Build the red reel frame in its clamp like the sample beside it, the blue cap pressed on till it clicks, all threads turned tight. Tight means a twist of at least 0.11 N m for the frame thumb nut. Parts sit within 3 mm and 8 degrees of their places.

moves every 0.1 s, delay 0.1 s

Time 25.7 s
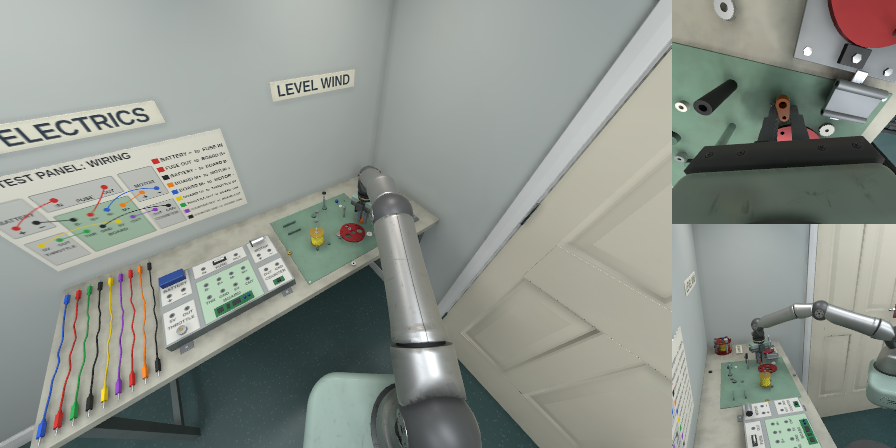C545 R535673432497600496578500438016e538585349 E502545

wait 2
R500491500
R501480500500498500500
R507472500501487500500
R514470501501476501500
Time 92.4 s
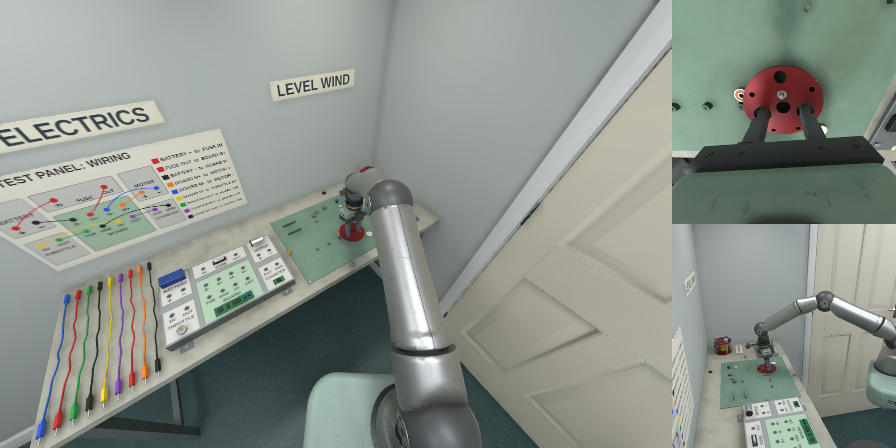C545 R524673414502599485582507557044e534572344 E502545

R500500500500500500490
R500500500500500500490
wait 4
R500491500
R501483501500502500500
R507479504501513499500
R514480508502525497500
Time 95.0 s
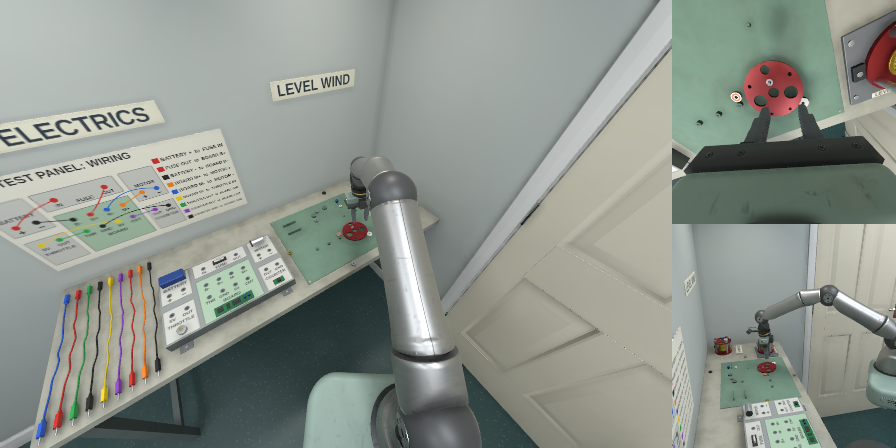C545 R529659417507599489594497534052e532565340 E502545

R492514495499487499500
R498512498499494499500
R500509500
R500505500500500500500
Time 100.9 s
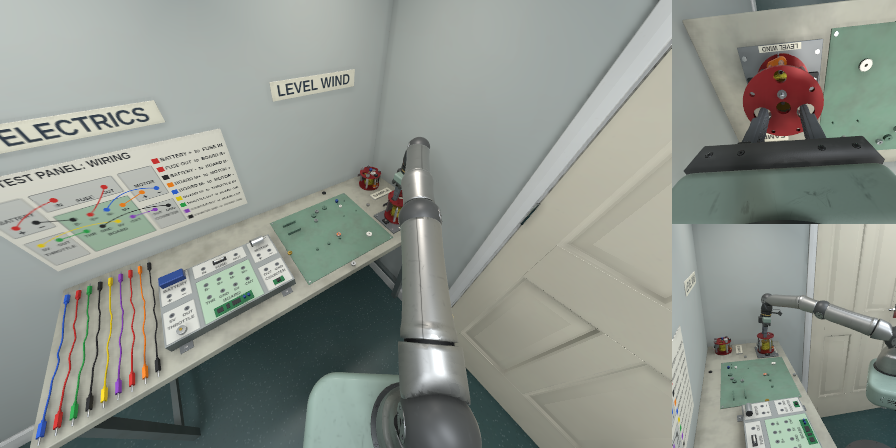C545 R573647443493599509417499444044e556589350 E502545

R499508500
R500507500
R500506500
R500504500
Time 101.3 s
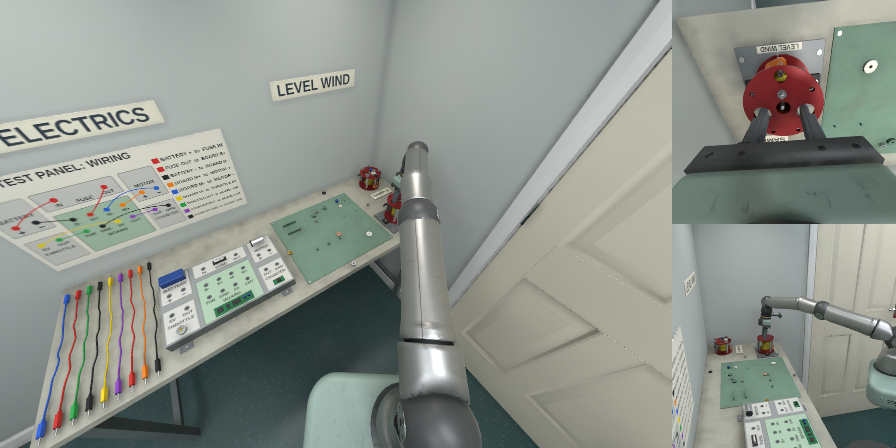C545 R573651443493599509417499444044e556590350 E502545

hold
hold
hold
R500502500
R500505500
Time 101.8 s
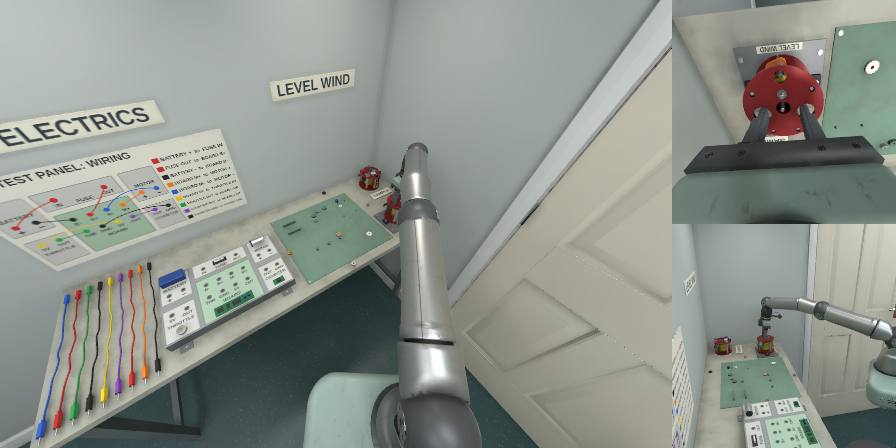C545 R573652443493599509417499444044e556590350 E502545

R500507500
R500506500
R500504500
hold
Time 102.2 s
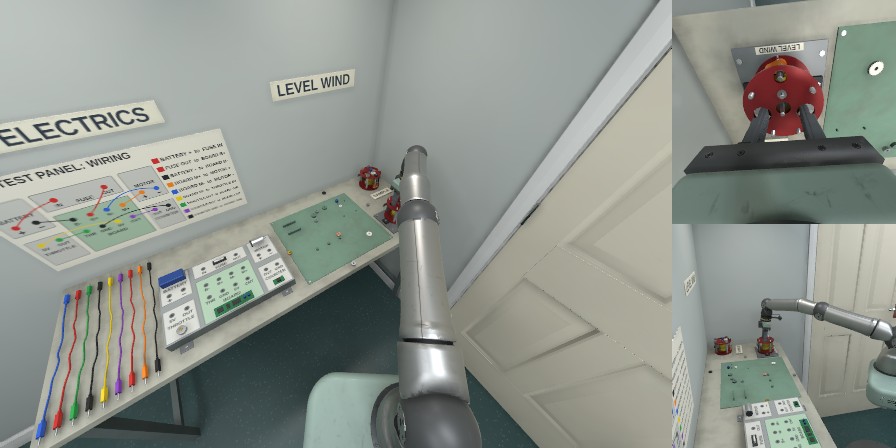C545 R573654443493599509417499444044e555591350 E502545

hold
R500501500500500500510
R499500500500500500507
hold
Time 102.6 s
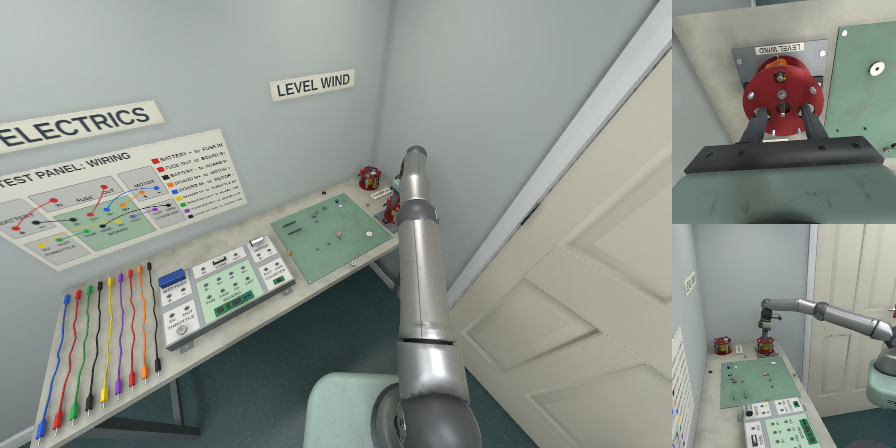C545 R573655443494599509417500444053e555591350 E502545

R500500499
hold
R500500500
hold
hold
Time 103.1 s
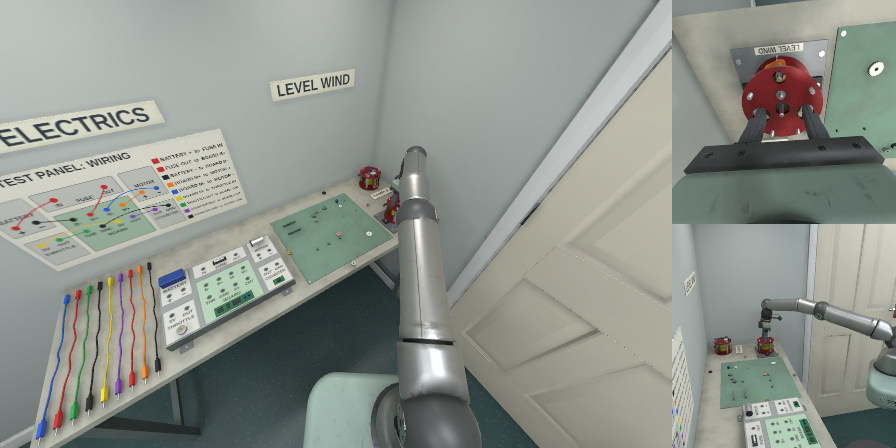C545 R573655443494599509417500444051e555590350 E502545

R500491500
R498482499500498500500
R489478495501488499500
R478479491502477497500
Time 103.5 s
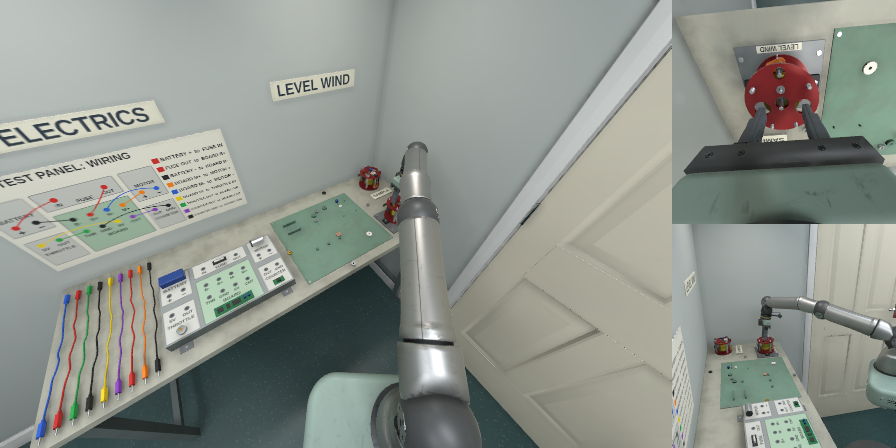C545 R572650443494599509419500441051e555589350 E502545

R471483488503470496500
R468490486504466495481
R467495485504464495500e471465484
R466497485503463494500
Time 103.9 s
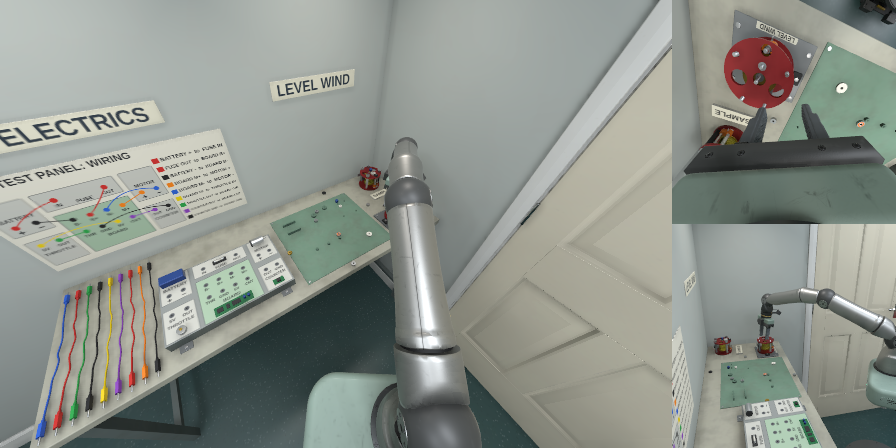C545 R559644437495599512455508411035e544571344 E502545

R467500486503464494500
R467501485503464494500
R466502485502464494500
R466503486502464493500
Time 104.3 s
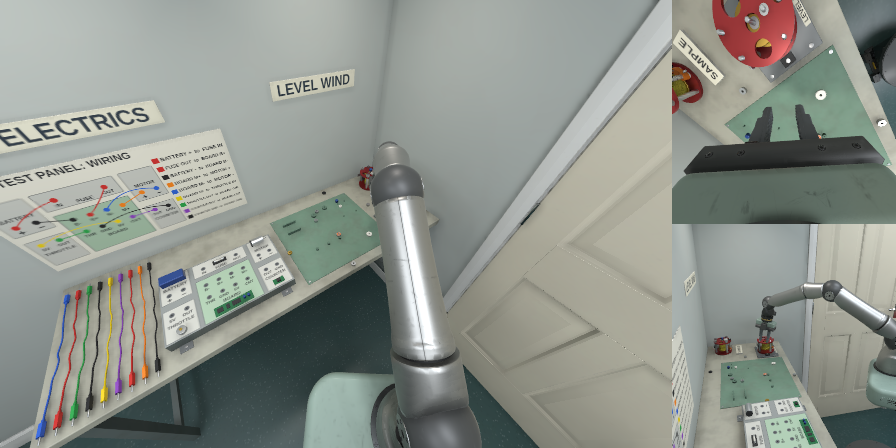C545 R545644430497599514510515402032e534559337 E502545

R466505486502464493500
R467506485502464493500
R467508485502464493500
R466510485502464493500
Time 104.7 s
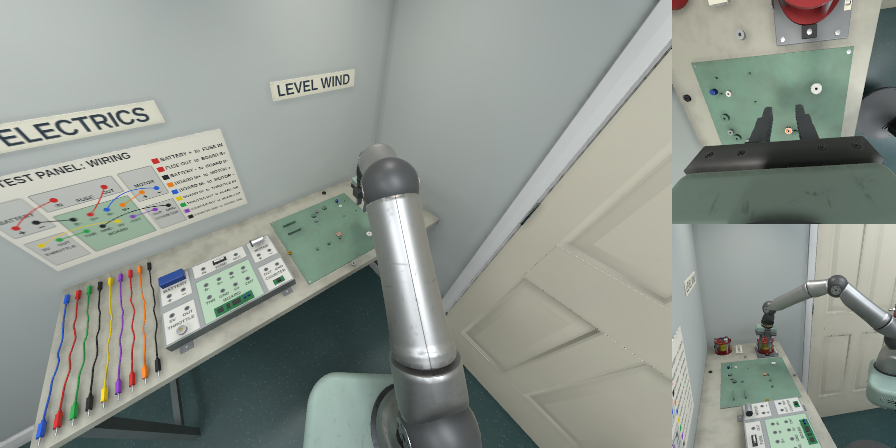C545 R528647423499599517567513427032e528551330 E502545

R466513486501465492500
R467518486501465492500
R469524486501467493500
R473529488501471493500
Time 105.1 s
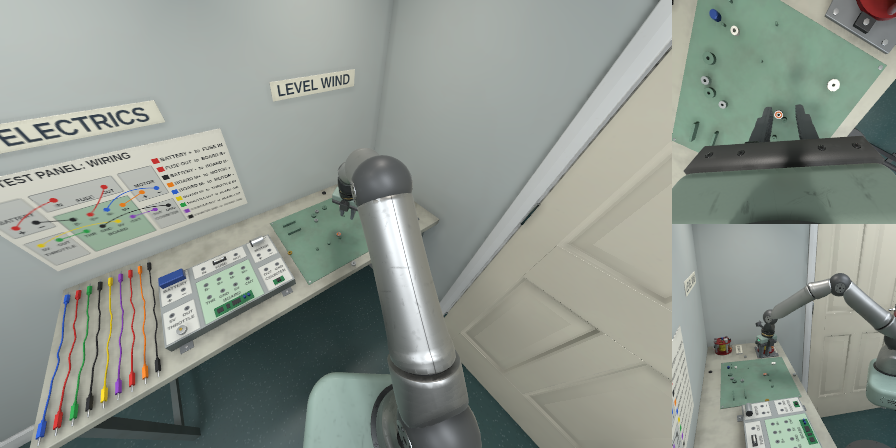C545 R515653417501598519594506466032e525550328 E502545

R481531492501480495500
R490529496500490498500
R498521498
R499514499500499500500
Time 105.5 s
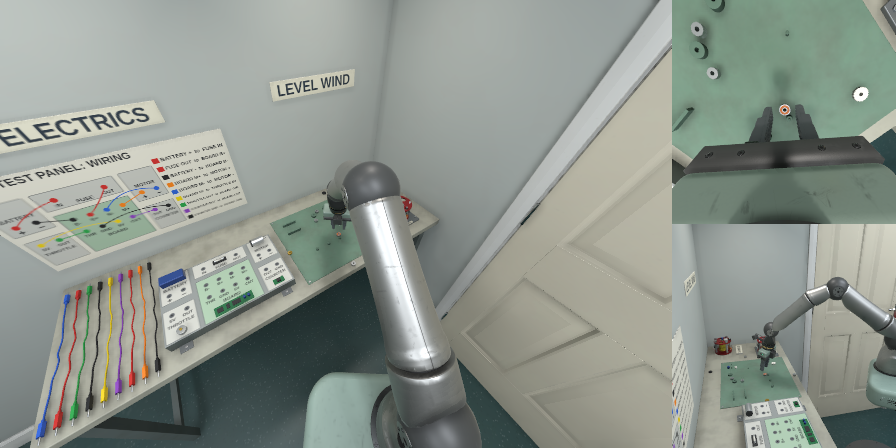C545 R508666414502598520600500491032e521554330 E502545

R500507500
hold
hold
hold
R500505500
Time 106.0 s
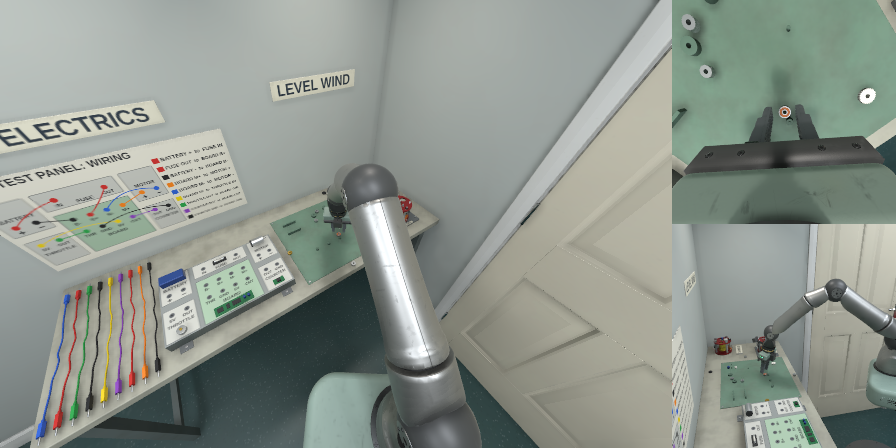C545 R508668414502598520600500492032e521556332 E502545

R500511500
R500511500
R500508500
R500504500
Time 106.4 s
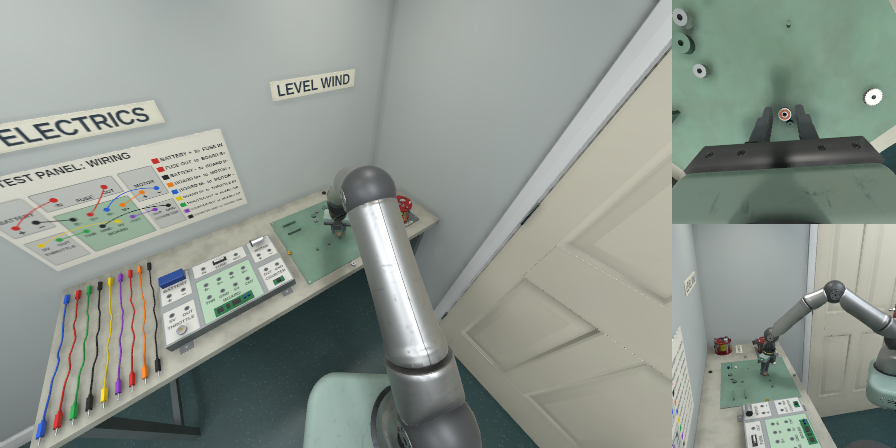C545 R508672414502598520600500492032e520557333 E502545

hold
hold
R500500500500500500468
hold
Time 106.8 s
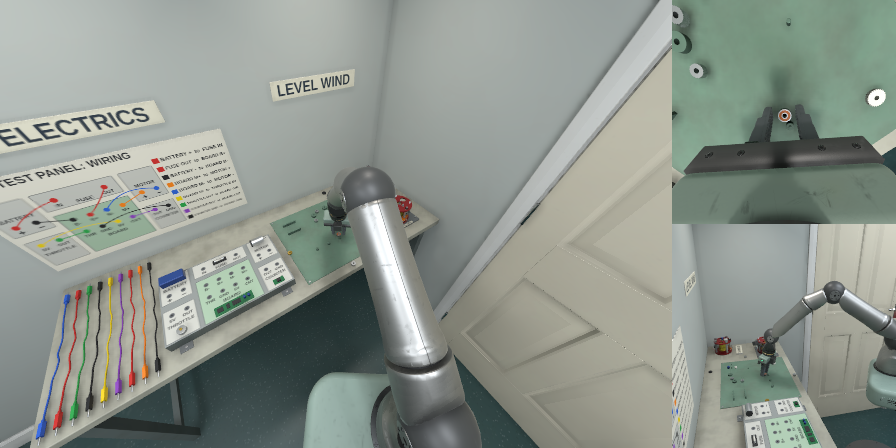C545 R508673414502598520600500492021e520558333 E502545

hold
hold
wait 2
R500491500
R503481501
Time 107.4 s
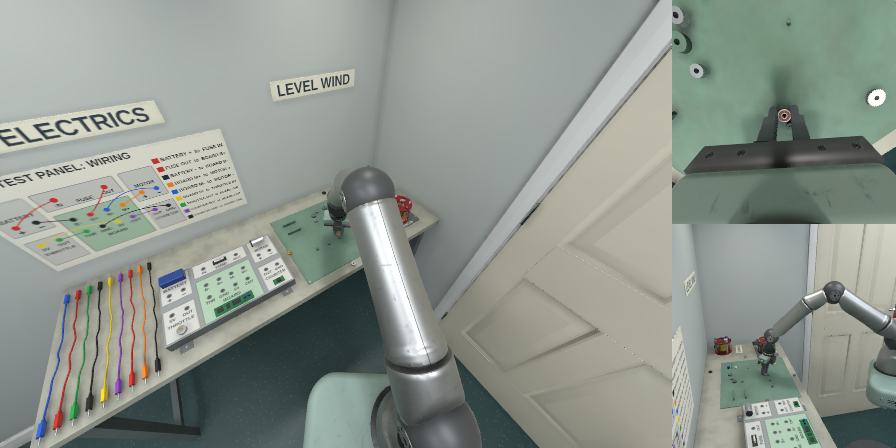C545 R508671414502598520600500492018e520557333 E502545

R517474507
R532474514
R542475517
R545477518
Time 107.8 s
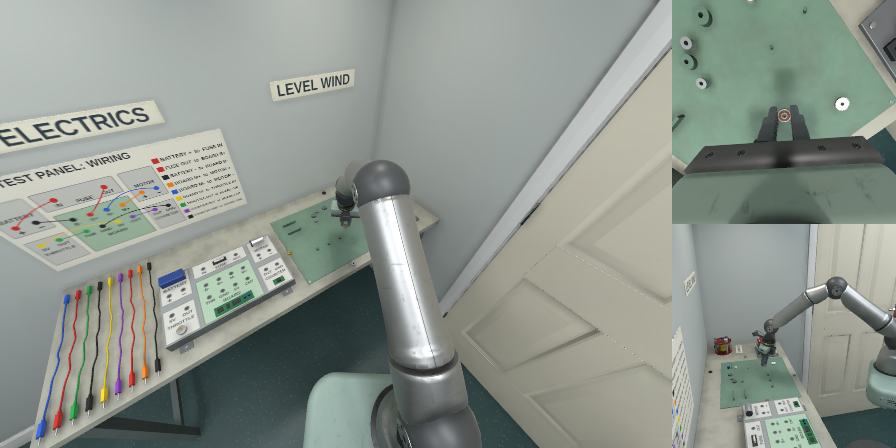C545 R520660419502598520600500492018e528553332 E502545

R546479520
R547480520
R547481520
R547481520
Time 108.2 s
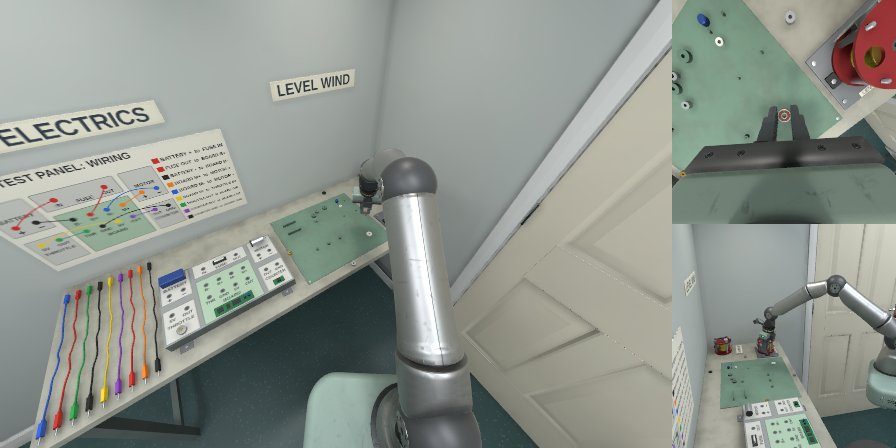C545 R541651428502598520600500492018e540554335 E502545

R547482520
R548483520
R548485520
R545487519
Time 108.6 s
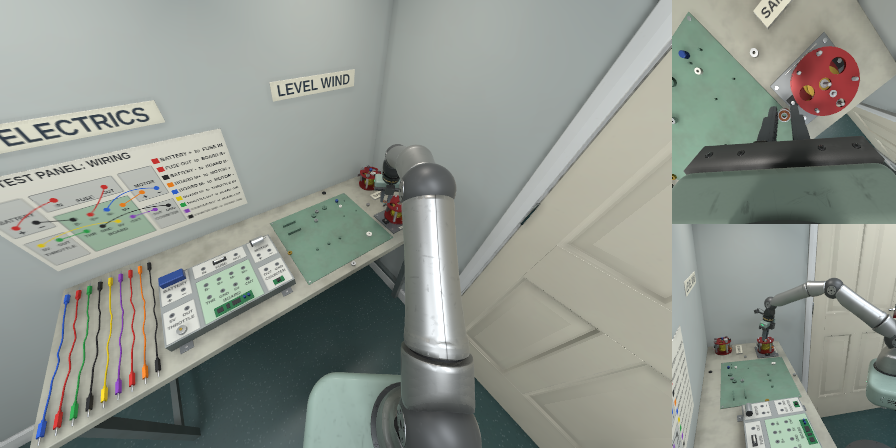C545 R562643437502598520600500492018e551561339 E502545

R538492516
R530498513
R517505508
R505510503
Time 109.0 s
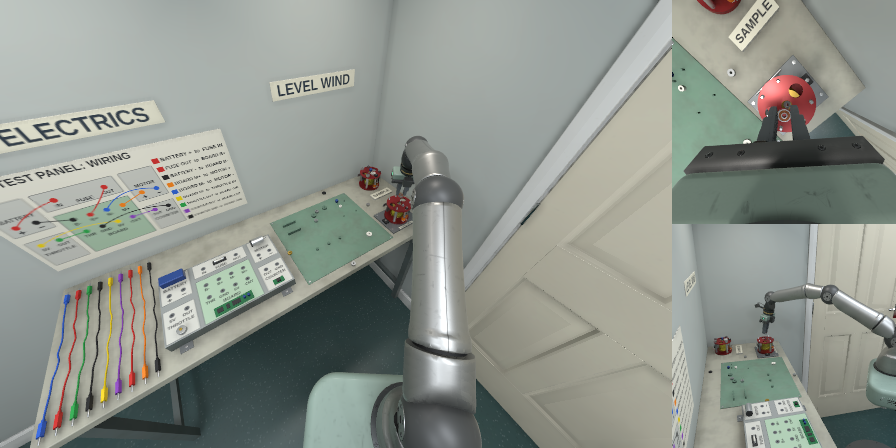C545 R574642443502598520600500492018e557568342 E502545

R500507500
R500502500
R500500500
hold
R500501500
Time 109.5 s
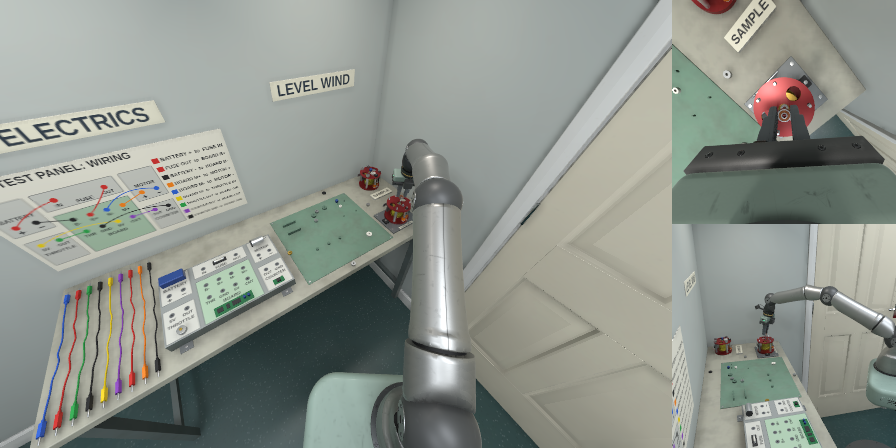C545 R575644443502598520600500492018e558570343 E502545

R500504500
R499508500
R499509500
R500509499
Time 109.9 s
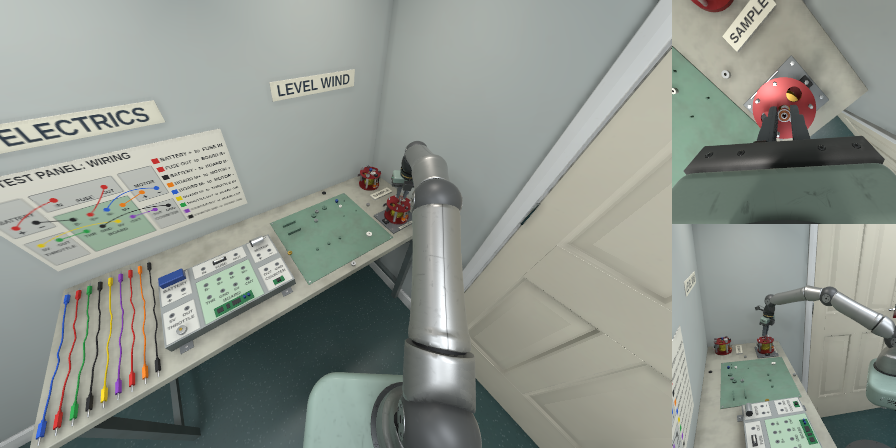C545 R575647443502598520600500492018e558571344 E502545

R500508499
R500507500
R499506500
R499506500
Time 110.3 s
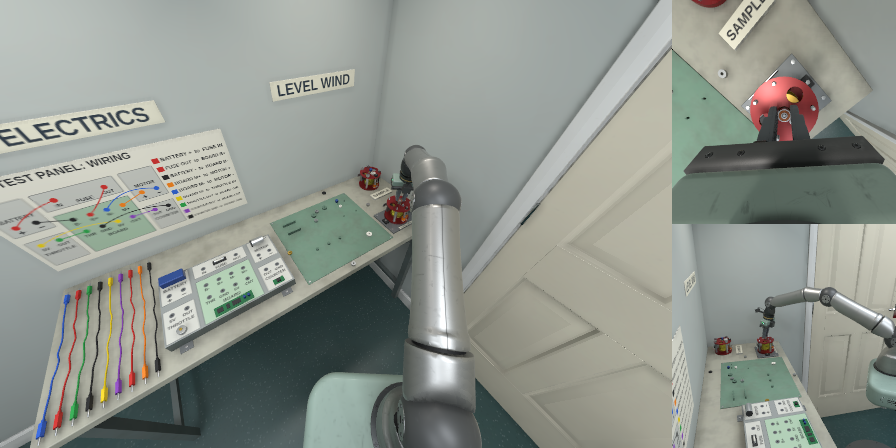C545 R575650443502598520600500492018e558572344 E502545

hold
hold
hold
R500502500
R500504500
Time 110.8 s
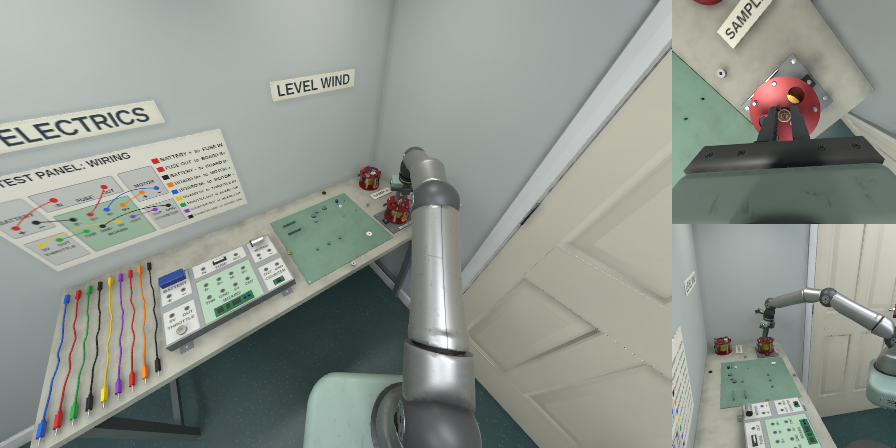C545 R574651443502598520600500492018e558572344 E502545

R500504500
R500503500
R500502500
hold
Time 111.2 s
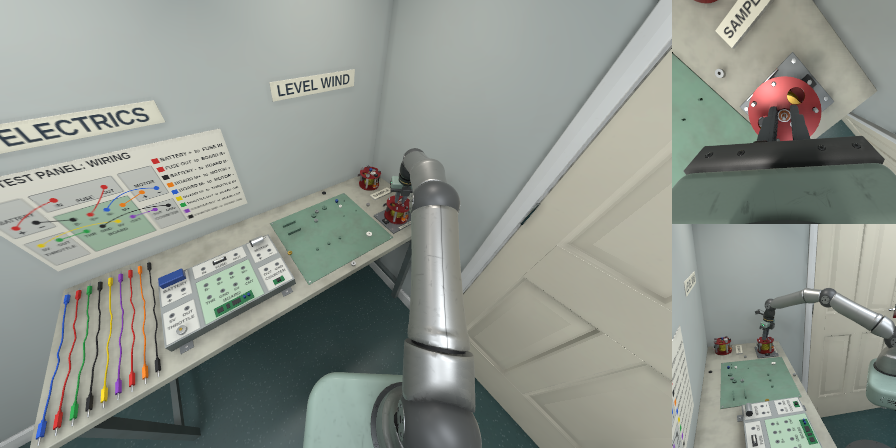C545 R574653443502598520600500492018e558573344 E502545

hold
R500500500500501500510
R500500500500501500507
hold
hold
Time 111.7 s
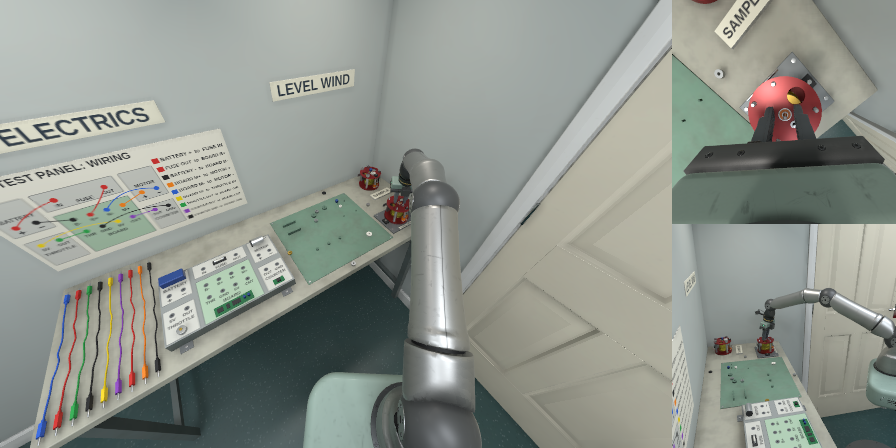C545 R574653443502598520600500491025e558573344 E502545

hold
hold
R500492500
R498484501500499500500
R486483504502497500500
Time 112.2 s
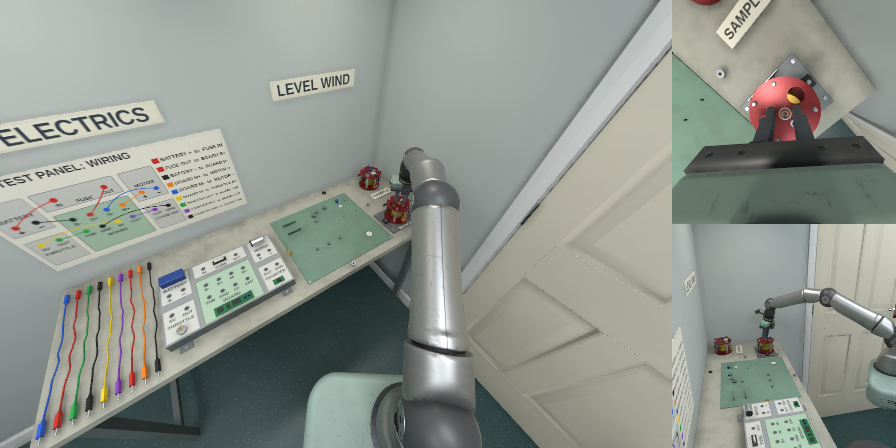C545 R574649443502598521600500491025e558572344 E502545

R471490508503495501500
R459498511504494501500
R453506513506493501503
R450510514506492501500
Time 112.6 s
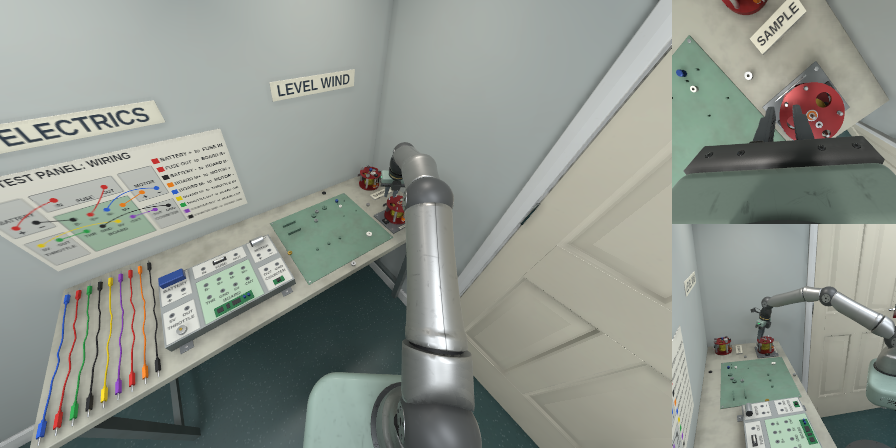C545 R558648447498596527600502500028e551570344 E502545

R451511514506492501500
R451512514506493501500
R451513513506493501500
R451514513507492500500
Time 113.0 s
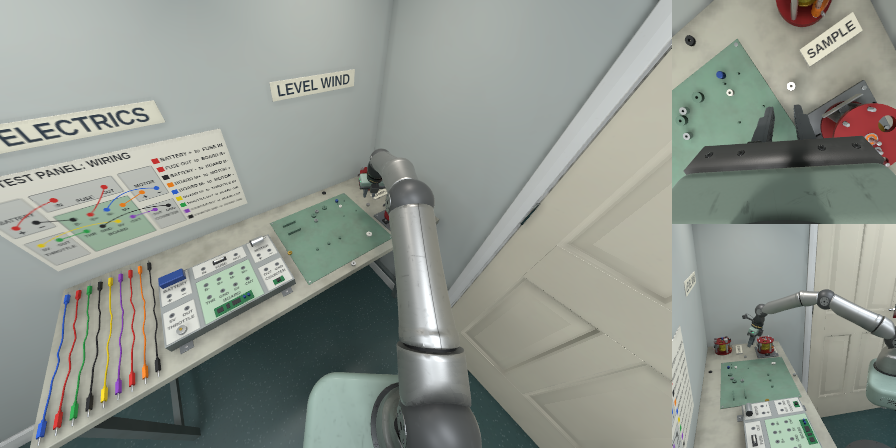C545 R536653453494593535599502512028e543574346 E502545

R453515513507493500500
R455516512506493500500
R458516512506494500500
R467518509505495500500
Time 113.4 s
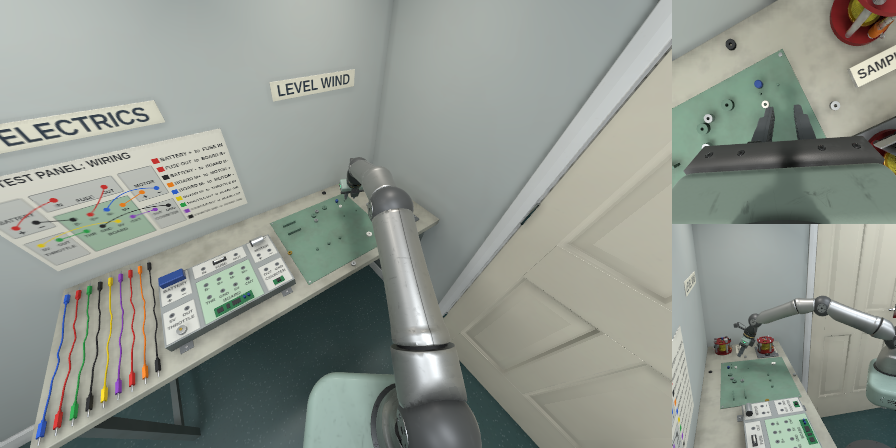C545 R516660458490590543597501522028e534581348 E502545

R478518505503496500500
R489516503
R496512501
R500507500
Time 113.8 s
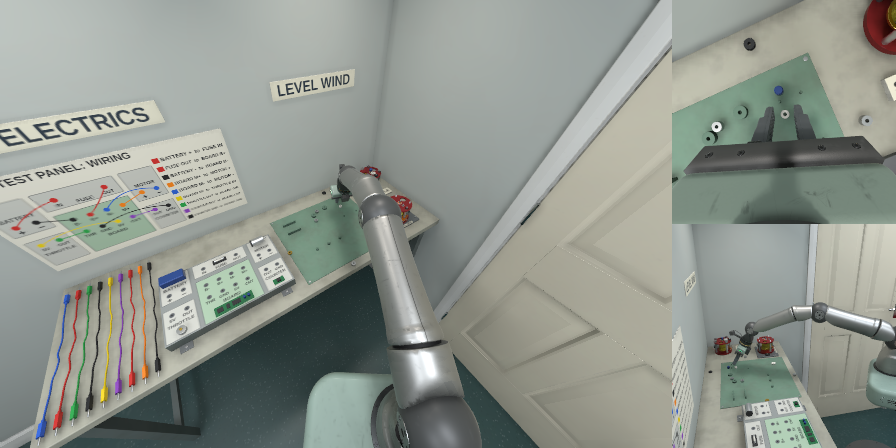C545 R510667460488589545597500526028e531587349 E502545

R501502500501500500500
hold
hold
R500506500
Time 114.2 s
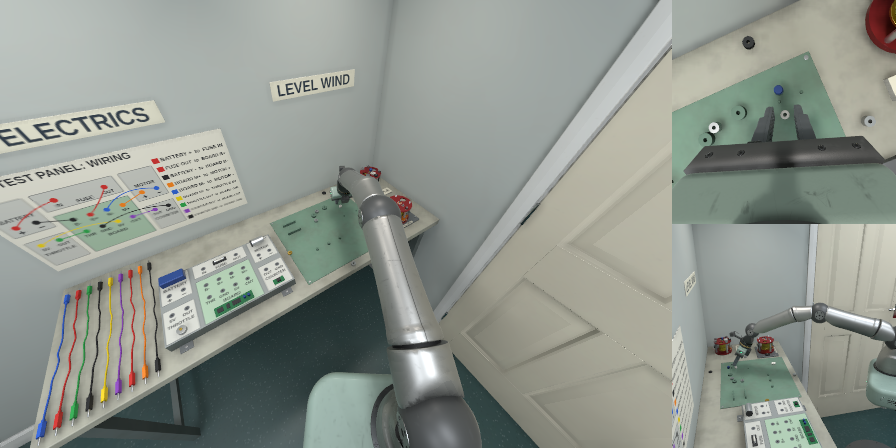C545 R510667460488588545597500526028e531586349 E502545

R500511500
R500512500
R500508501
R500504500
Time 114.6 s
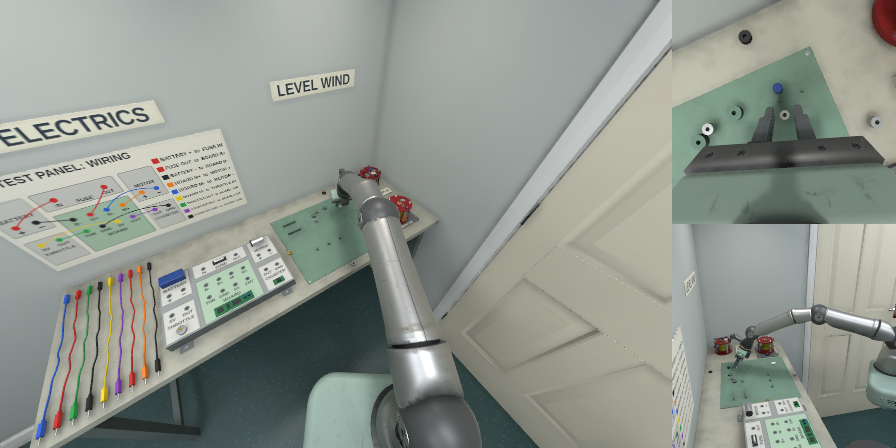C545 R510672460488588545597500526028e531589350 E502545

hold
hold
R500500500500500500472
hold
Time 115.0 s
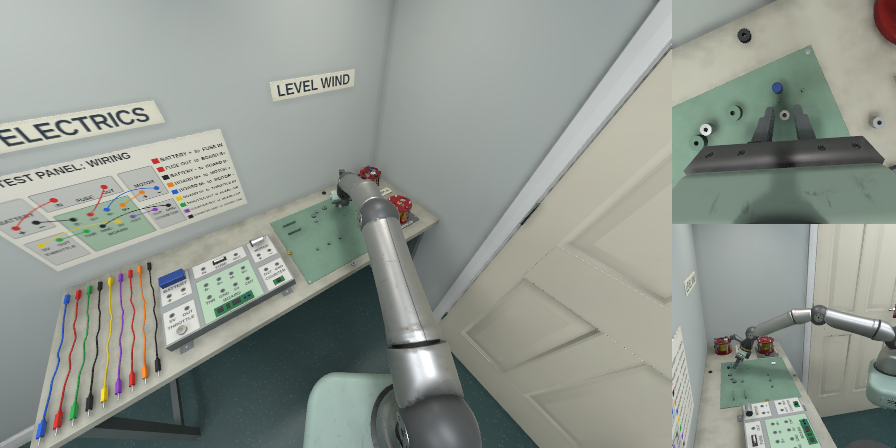C545 R510672460488588545597500526016e531589350 E502545

hold
hold
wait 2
R500492500
R502483499
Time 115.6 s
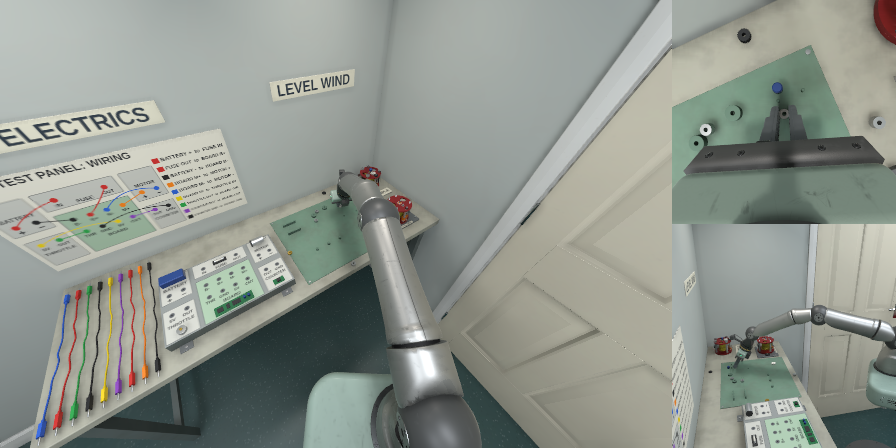C545 R510672460488588545597500526013e531589350 E502545

R514477495
R527476490
R537477486
R541480483
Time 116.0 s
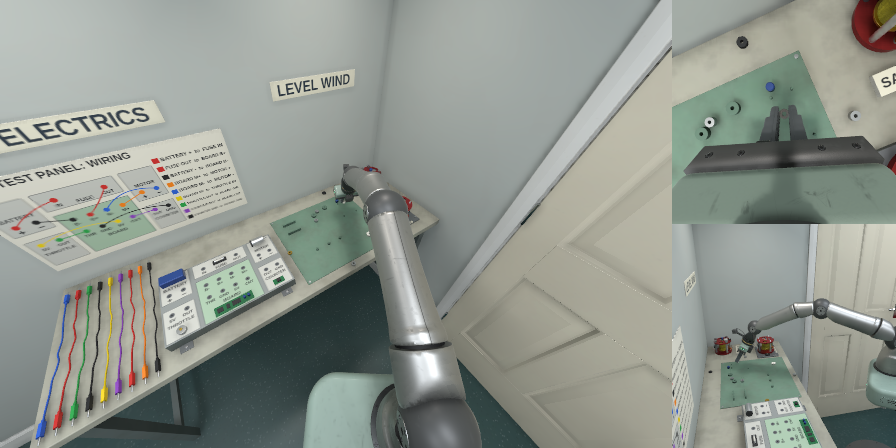C545 R518662457488588546597500526013e538575346 E502545

R543482483
R544483483
R544484483
R544484483
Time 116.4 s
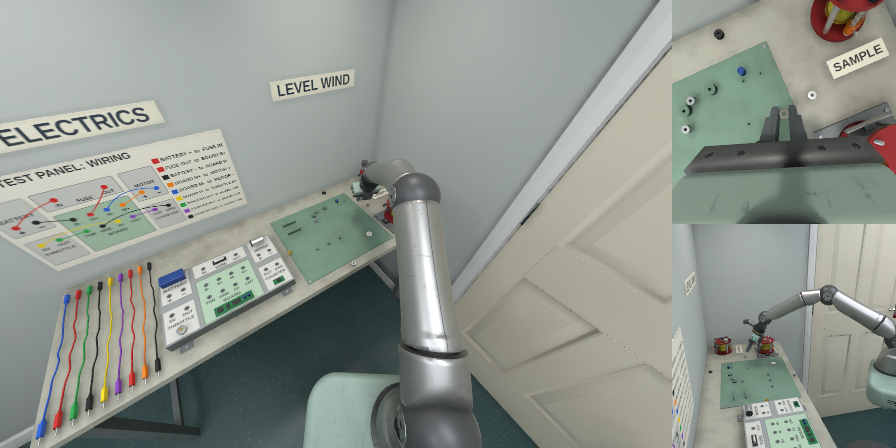C545 R537654450488588546597500526013e550563340 E502545

R544484483
R545485482
R545486482
R544487483
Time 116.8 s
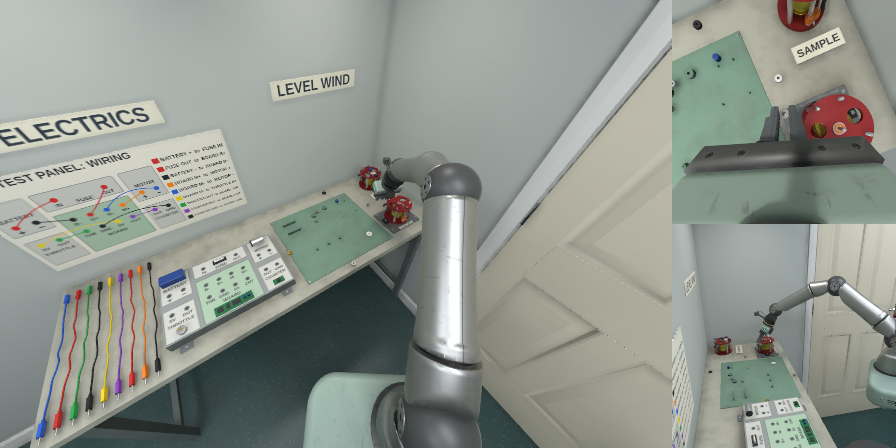C545 R557647442488588546597499526013e563555333 E502545

R543489483
R541491484
R533496487
R525501491
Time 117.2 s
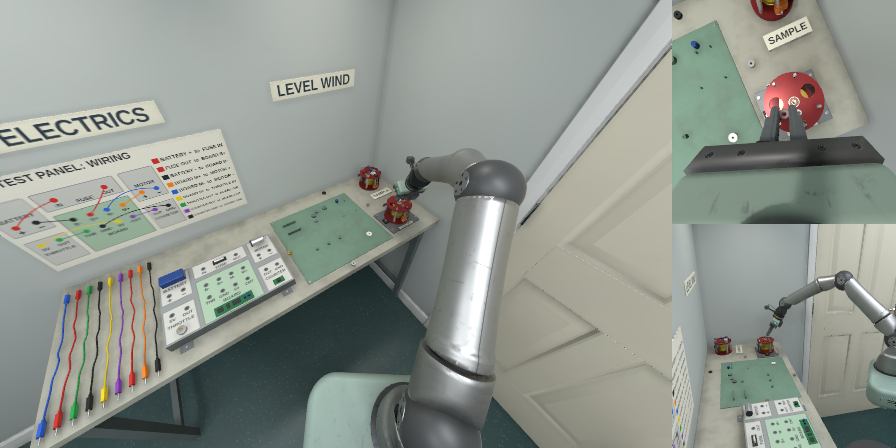C545 R575643435488588546597500526013e573551327 E502545

R513507495
R504510498
R500507500
hold
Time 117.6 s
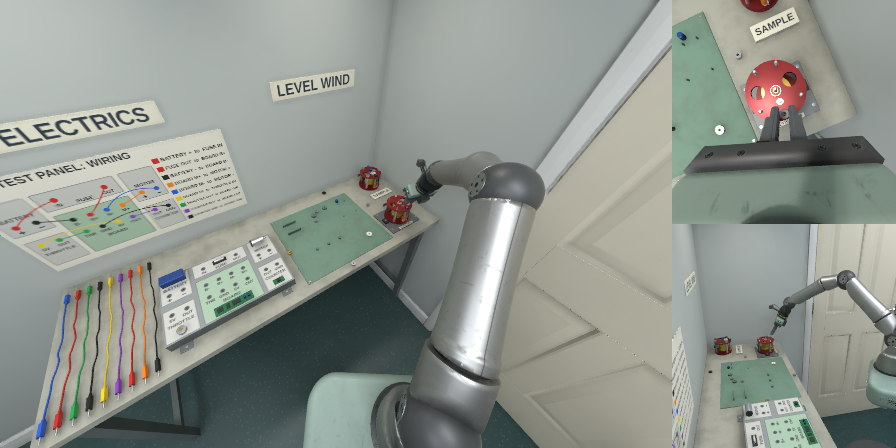C545 R580646433488588545597500526013e575552327 E502545

hold
hold
R500504500
R500508500
R500509500
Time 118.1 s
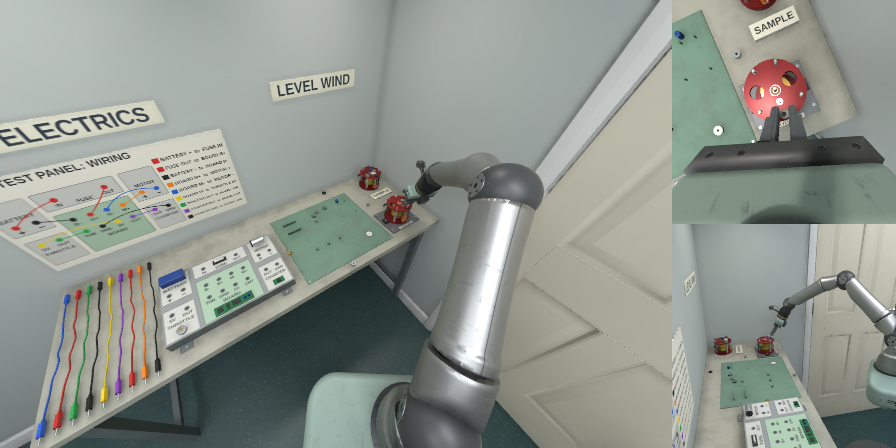C545 R580646433488588545597500526013e575552327 E502545

R500507500
R500506500
R500505501
hold
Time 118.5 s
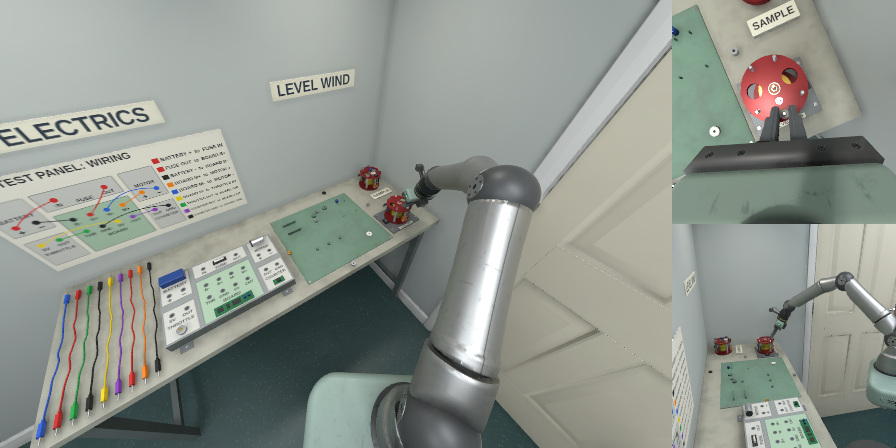C545 R580650433488588546597500526013e576554328 E502545

hold
R500500500
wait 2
R500502500
R500503500
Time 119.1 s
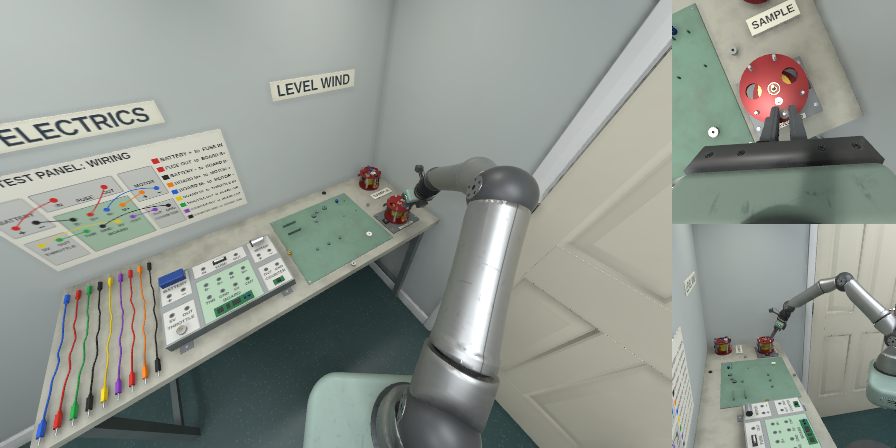C545 R580650433488588546597500526013e576554328 E502545

R500504500
R500503500
R500503500
hold
